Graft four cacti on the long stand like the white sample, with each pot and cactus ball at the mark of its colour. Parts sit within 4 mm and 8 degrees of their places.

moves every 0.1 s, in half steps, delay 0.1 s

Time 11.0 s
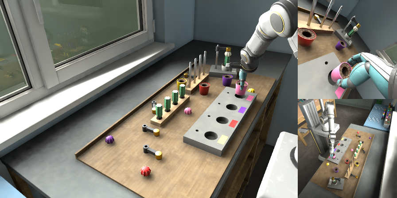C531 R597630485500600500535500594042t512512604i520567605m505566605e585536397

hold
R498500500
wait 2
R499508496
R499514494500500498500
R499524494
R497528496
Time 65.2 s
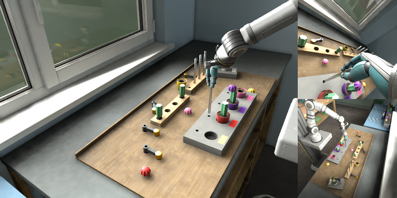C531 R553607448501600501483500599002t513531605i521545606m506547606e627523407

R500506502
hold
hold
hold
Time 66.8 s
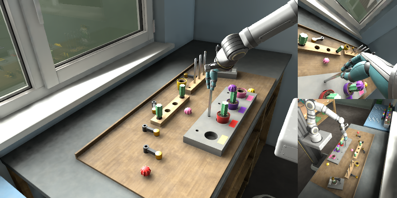C531 R553610448500600500483500599002t513531605i521545606m506547606e626524406

hold
R500504502
hold
R500504502
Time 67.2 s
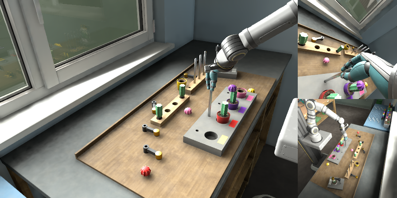C531 R553611448500600500483500599002t513531605i521545606m506547606e625524406

hold
hold
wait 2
R502502500
R502508500
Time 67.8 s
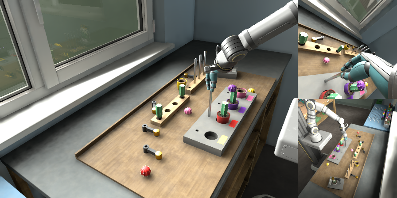C531 R553612448500600500483500599002t513531605i521545606m506547606e625524405

R502516500
R502522500
R500522500
R500520500
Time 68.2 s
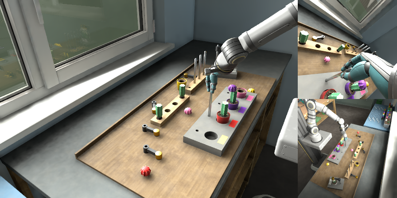C531 R553614448500600500483500599002t513531605i521545606m506547606e624524404

hold
hold
hold
Rt501504499i499498499
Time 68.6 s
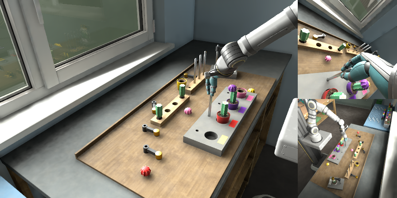C531 R553616448500600500483500599002t513531605i521545606m506547606e622525403

R500500502t500501500i500499500m500499500
Rt500499500i500501500m500501500
R500496502t500499500i500501500m500502500
R500480502t500498500i500502500m500502500
R501460504t500501500i500500499m500499500
R503436514500498500500t500498500i500503500m500502500
R506424529500494500500t500493500i500510500m500508500
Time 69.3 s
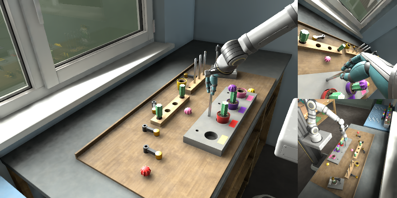C531 R553614448500600500483500599006t512529605i521547605m506549606e624524405

R509438566500488500500t500487499i500514500m500513499
R510464602500482500500t500484500i499515500m500516500
R505494627500478500500t500482500i499518500m500517500
R499510637500476500500t500481500i499519500m500518500
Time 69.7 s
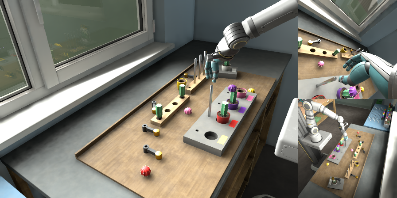C531 R555603457500600500477500597029t512518605i521559605m506560605e631522411

R491518636500476500500i500514500
R482524636502476502500t500493499
R472530636502476502500
R465536633502476502500
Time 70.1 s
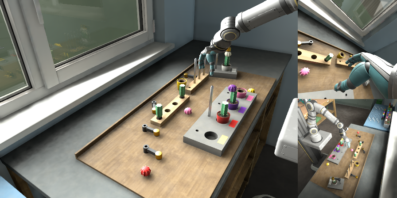C531 R553605479501600499464501593064t512501605i520578606m506578605e621525413

R457542631500476502500
R451546624500476502500
R444554617498476502500
R440560608498476502500
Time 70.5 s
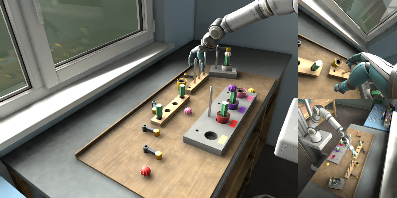C531 R547612500501600500452500588065t512500604i520578606m506578605e609532426

R441570591498478502500
R447574572500480502500
R462570546500484502500
R476558525500488502500
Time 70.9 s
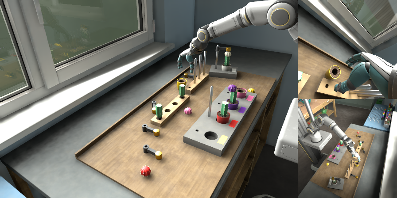C531 R537622517501600500441501581065t512500604i520578606m506578605e602545443

R490536510
R496518503500496502500
hold
hold
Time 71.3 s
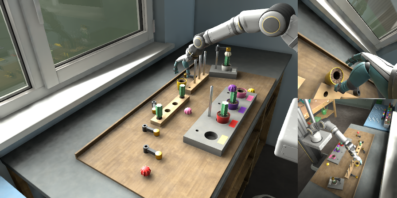C531 R534630520500600500437500577065t512500604i520578606m506578605e601551448

hold
hold
R500514500t500506500i500496500m500495500
R498530498
R498544498t500506500i500496500m500495500
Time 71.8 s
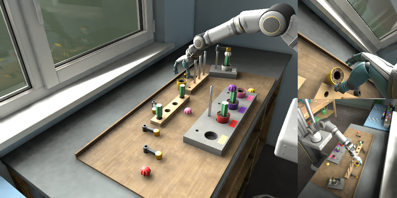C531 R534630520500600500436500577063t512501604i520577606m506577605e601551448

R500548498t500507500i500495500m500493500
R500540498i500490500m500495500
R502530500t500505500i500490500m500495500
R500516500t500499500i500496500m500495500
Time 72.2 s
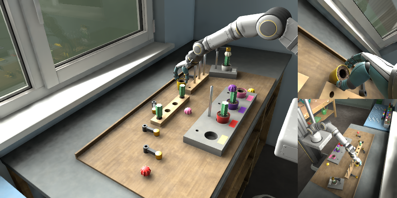C531 R534638519500600500436500577048t512509604i520570606m506570605e599555449

Rt500502500i500501500m500499500
Rt501507500i500500499m500499500
Rt501513499i499497499m500498499
Ri499496499m500496499
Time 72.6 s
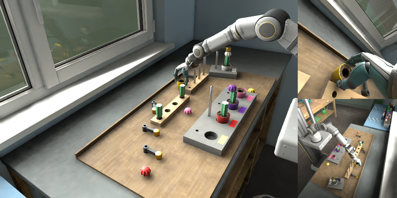C531 R534640519500600500436500577044t513510604i520567606m506568605e599556450

Rt500511499i499494500m499493499
Ri500493500
hold
R500486500m500494499
R500470500
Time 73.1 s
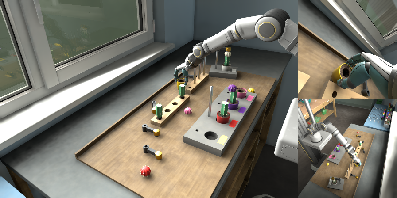C531 R534640519500600500436500577042t513512605i520566605m505567605e599556450

R500440500
R497416495
R487398474
R473396448
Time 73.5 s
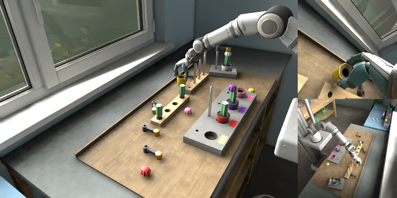C531 R534632519500600500436500577042t513512605i520566606m505567605e600552448

R461410418
R457430394
R457452378
R462468371
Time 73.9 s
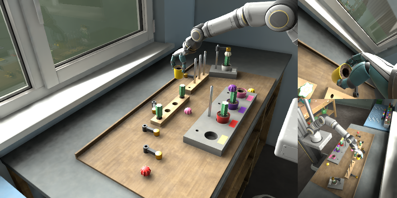C531 R528617508500600500436500577042t512512605i520566606m505567605e601544438

R471482365
R481492363
R493500361
R501506361
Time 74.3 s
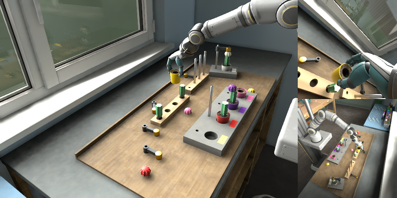C531 R523613485500600500436500577042t512512605i520566606m505567605e601538424

R511510361
R520514364
R532518365
R541522367
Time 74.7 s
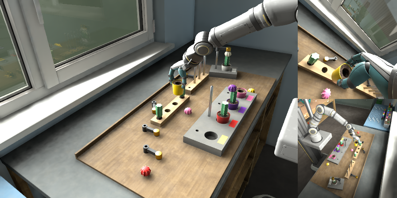C531 R524614462500600500436500577042t512512605i520566606m505567605e605533410

R549524370e548484425
R557528375e551488429
R566532381e556490432
R573536387
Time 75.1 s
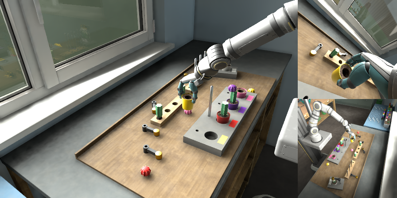C531 R532619440500600500436500577042t512512605i520566606m505567605e613530398

R574540400
R571544415
R555544440
R537538462
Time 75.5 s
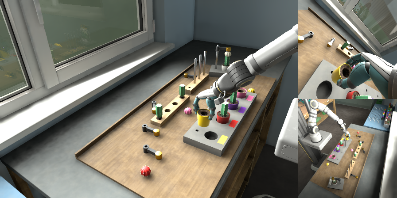C531 R544625422500600500436500577042t512512605i520566606m505567605e622530388

R519526482
hold
hold
hold
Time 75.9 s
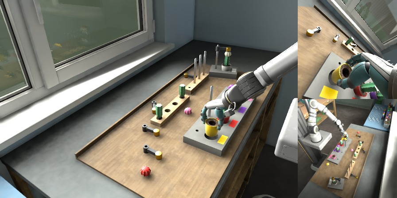C531 R549630417500600500436500577042t512512605i520566606m505567605e624531383

hold
R500504502496500499500
R498512502494500499500
R498520502
R498526502
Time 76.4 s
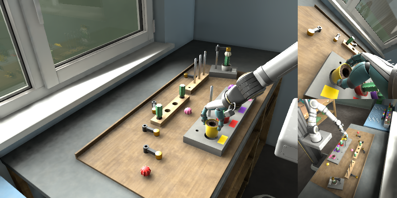C531 R549631417500600499436501577042t512512605i520566606m505567605e623531384

R500530502
R500530502
R500524502
R500516502
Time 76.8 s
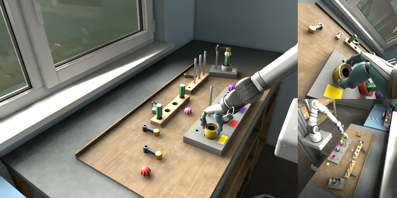C531 R549636417501600498436502577042t512512605i520566606m505567605e620534382

hold
hold
hold
Rt500506500i499498500m500497500
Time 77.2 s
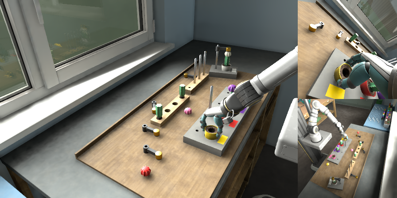C531 R549638417500600498436502577042t512512605i520566606m505567605e619535381

R500500502t500501500i500501500m500500501
Rt500499500m500501500
R500498502t500499500i500502500m500502500
Rt500498500i500502500m500502499
R500492502t500497500i500503500m500503500
R501478504t500495500i500506500m500505500
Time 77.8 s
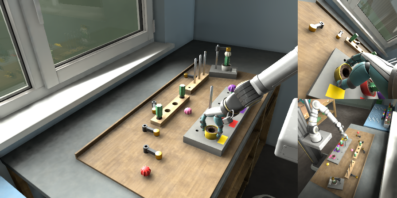C531 R549638417500600498436502577046t512509605i520568606m505569605e619535381

R497460507500498500500m500504500
R479440518500494500500
R456430535500490500500t501503500i500498500m500497500
R426434558500486500500i500496500m500495500
